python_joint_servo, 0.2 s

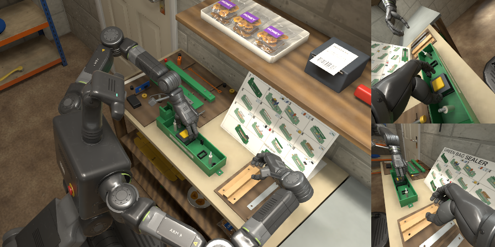R joints 105 65 -80 77 138 -79 -29, 522 -303 950, -28 44 -85, 64 75 17, 35, tips 15 22 124, 21 72 125, 4 72 125, -12 73 122, -28 74 109. L joints 122 40 -106 116 107 -43 -9, 435 26 863, 2 -2 -100, -17 99 -2, 61, tips 15 -8 125, 24 -85 126, 6 -85 126, -10 -40 66, -22 -39 59. Torso joints 150. Base. Camera -15 -746 2000, 32 55 -77, 86 -51 0
right.servo_j([1.834, 1.139, -1.389, 1.345, 2.407, -1.387, -0.508])
right.gripper.move(0.035)
right.move_thumb(0.015, 0.022, 0.124)
right.move_index(0.021, 0.072, 0.125)
right.move_middle(0.004, 0.072, 0.125)
right.move_ring(-0.012, 0.073, 0.122)
right.move_little(-0.028, 0.074, 0.109)
left.servo_j([2.135, 0.691, -1.853, 2.029, 1.872, -0.742, -0.165])
left.gripper.move(0.061)
left.move_thumb(0.015, -0.008, 0.125)
left.move_index(0.024, -0.085, 0.126)
left.move_middle(0.006, -0.085, 0.126)
left.move_ring(-0.010, -0.040, 0.066)
left.move_little(-0.022, -0.039, 0.059)
torso.move(0.150)
base.move(0.000, 0.000, 0.000)

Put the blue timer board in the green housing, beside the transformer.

right.servo_j([1.834, 1.140, -1.389, 1.346, 2.406, -1.387, -0.508])
left.servo_j([2.160, 0.719, -1.816, 2.030, 1.921, -0.793, -0.188])
left.gripper.move(0.046)
left.move_thumb(0.015, -0.018, 0.125)
left.move_index(0.024, -0.076, 0.126)
left.move_middle(0.006, -0.075, 0.126)
left.move_little(-0.021, -0.039, 0.058)
